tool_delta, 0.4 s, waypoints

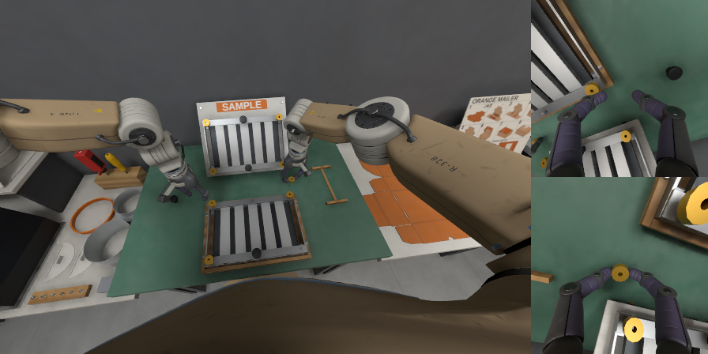R 108 590 419, 0 100 0, -92 0 -39, 23, tips 0 -19 146, 0 20 147. L -234 520 299, 2 100 6, -95 0 31, 36, tips 0 27 146, 0 -26 147. Base. Camera 607, 0 81 59, 100 0 0

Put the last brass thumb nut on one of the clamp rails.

R524508465500500488481t500526487i500463479 L508568509499493488501t500500500i500499500 B500500500
